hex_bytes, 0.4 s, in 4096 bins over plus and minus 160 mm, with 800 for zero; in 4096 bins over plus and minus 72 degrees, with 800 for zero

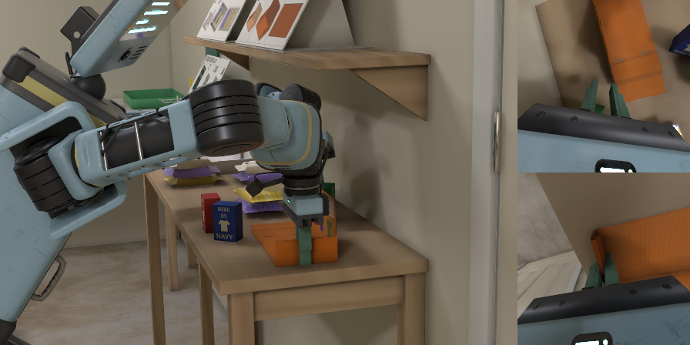R 68 447 1451, 1 100 1, -19 0 98, 6. L 100 387 1718, 8 85 -52, -93 24 26, 22. Base. Camera 461, -1 20 98, 100 3 0

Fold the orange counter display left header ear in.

800800800800800800F217AA80B8647D66E3B58CC3800800800
